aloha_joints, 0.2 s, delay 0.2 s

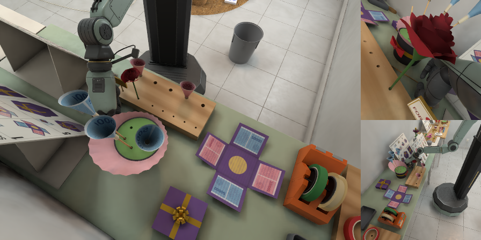R joints 13 11 72 22 -42 -29, 659 -55 776, 12 4 -99, 99 11 12, 4, tips 22 39 129, 24 73 130, 8 52 90, -13 48 80. Torso joints 749. Camera 944 165 1369, -46 -2 -89, -11 99 4
[0.222, 0.184, 1.253, 0.379, -0.739, -0.511, 0.03, 0.022, 0.039, 0.129, 0.024, 0.073, 0.130, 0.008, 0.052, 0.090, -0.013, 0.048, 0.080, 0.749]

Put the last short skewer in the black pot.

[0.219, 0.195, 1.233, 0.380, -0.741, -0.518, 0.04, 0.022, 0.039, 0.129, 0.024, 0.072, 0.131, 0.008, 0.052, 0.090, -0.013, 0.048, 0.080, 0.749]
